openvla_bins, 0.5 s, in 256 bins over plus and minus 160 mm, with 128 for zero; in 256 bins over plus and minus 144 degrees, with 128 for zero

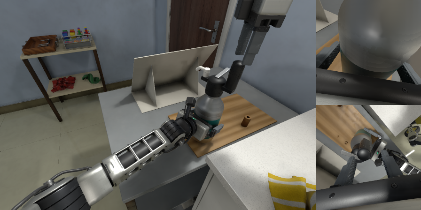R 210 -123 369, 0 77 64, -14 64 -76, 52. L 185 51 579, 70 -14 70, 67 48 -57, 110. Base. Head -15 40. Camera 1309, 0 -77 -64

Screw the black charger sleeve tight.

128 149 83 128 104 108 121 99 142 106 128 128 128 255 128 128 128 128 128
